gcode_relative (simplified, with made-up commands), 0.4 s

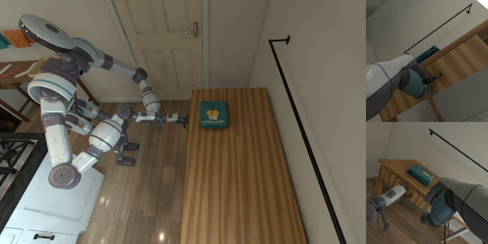R 607 -169 896, 23 5 -97, 96 16 24, 41, tips 21 27 153, 30 89 155, 6 89 155. L 789 -15 694, 81 0 -58, -58 0 -81, 0, tips 20 -51 152, 31 -61 153, 7 -61 151. Base. Camera 972 -859 1886, -14 57 -81, 99 8 -12

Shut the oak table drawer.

T2 G91 G1 X9.5 Y0.2 Z-0.3
